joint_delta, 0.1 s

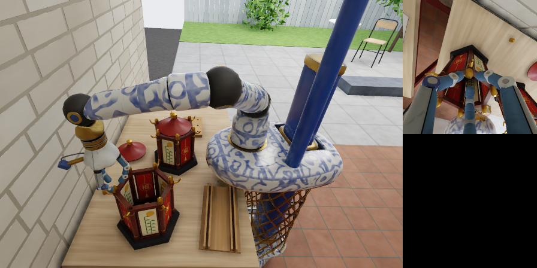R joints -55 57 -64 78 51 81 93, 549 190 232, -10 0 -100, -23 -97 2, 28, tips 0 -22 147, 19 11 146, -19 11 147. Torso joints 592. Base. Camera 387 682 765, -16 -79 -60, -99 16 4

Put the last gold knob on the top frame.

R515486488499493510425501t500501500i500501500m500500500 B500500500
